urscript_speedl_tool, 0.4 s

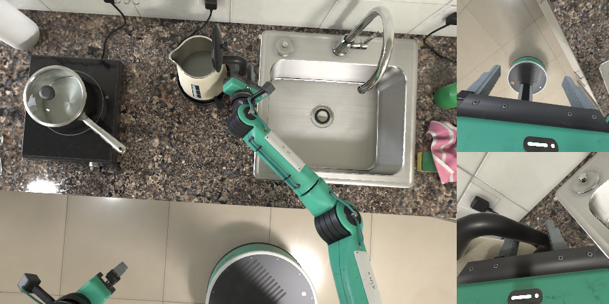R 53 993 313, 3 46 89, 81 52 -29, 46. L -265 726 -251, 0 100 0, 75 0 66, 110. Camera 1115, 1 100 5, 100 -1 0

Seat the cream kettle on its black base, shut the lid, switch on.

speedl(in_tool([0.000, 0.001, 0.001, 0.00, 0.02, 0.00]), a=5) # right
rq_move(162) # right
speedl(in_tool([0.000, 0.000, 0.000, 0.00, 0.00, 0.00]), a=5) # left
rq_move(0) # left
